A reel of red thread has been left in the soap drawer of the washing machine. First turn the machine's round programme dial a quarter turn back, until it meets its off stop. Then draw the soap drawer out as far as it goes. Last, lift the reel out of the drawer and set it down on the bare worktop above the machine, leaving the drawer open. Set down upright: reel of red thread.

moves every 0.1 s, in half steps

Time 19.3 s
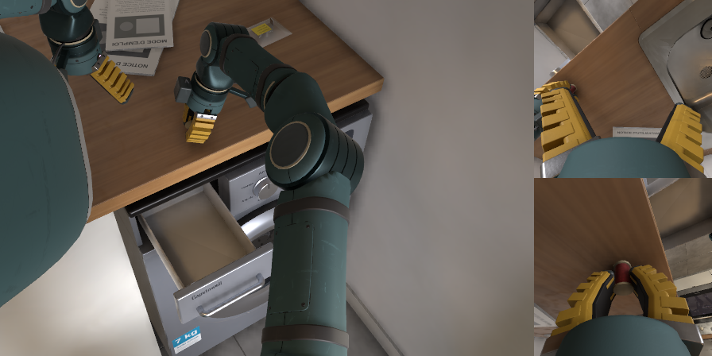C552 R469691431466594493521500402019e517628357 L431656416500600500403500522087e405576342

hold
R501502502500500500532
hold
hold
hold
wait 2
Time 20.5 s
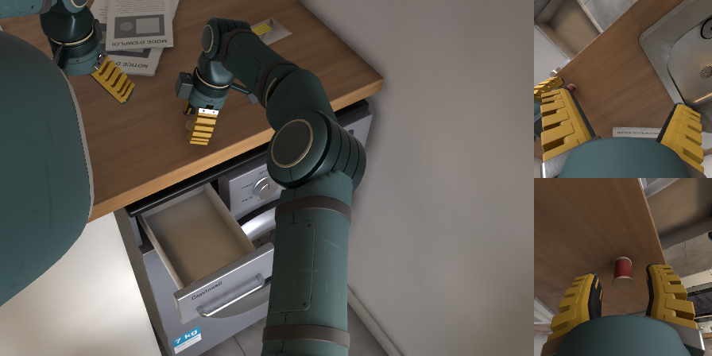C552 R470688431466594493521500402053e517626357 L431656416500600500403500522087e405576342

R521428487
R532416476500500500526
R540420460
R538436457500500500513
R528454467
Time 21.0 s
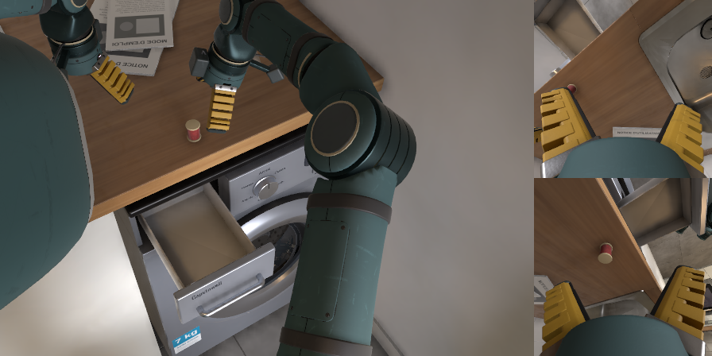C552 R479668422466594494520501402087e527611349 L431656416500600500403500522087e405576342

R517472480
R507490492
R502498499
hold
hold
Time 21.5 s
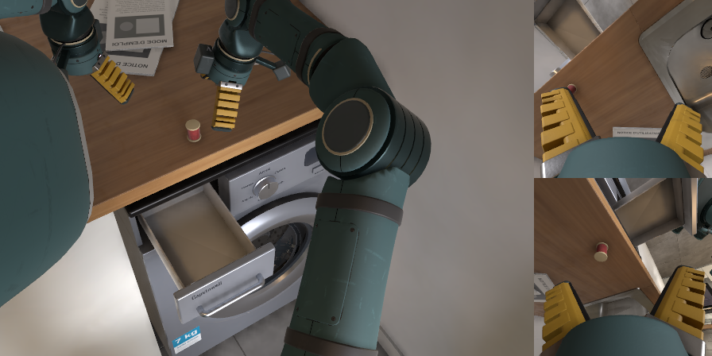C552 R481666421466594493521500402087e529607347 L431656416500600500403500522087e405576342

hold
hold
hold
hold
hold
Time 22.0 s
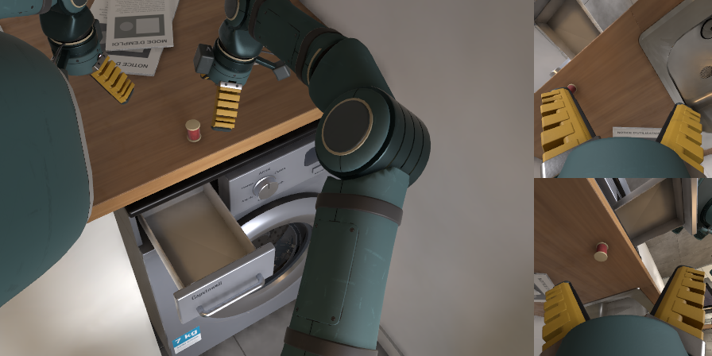C552 R481666421466594493521500402087e529607347 L431656416500600500403500522087e405576342

done
